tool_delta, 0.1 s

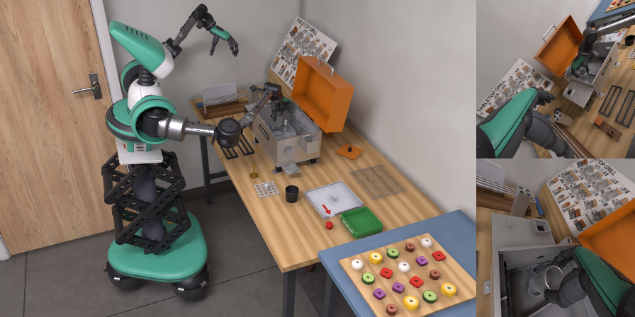R 148 1108 1898, 0 100 1, 43 0 90, 44, tips 15 16 125, 24 75 125, 7 75 125, -10 43 56, -22 42 51. L -102 862 2082, -1 100 0, -99 -1 14, 96, tips 15 12 123, 21 -106 124, 4 -106 125, -13 -107 122, -28 -104 102. Base. Camera 1265, -2 58 81, 100 4 0

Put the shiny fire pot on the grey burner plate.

R500501524499500500485t502523496i499488498m500489497r500500500l500500500 L500500500 B500500500
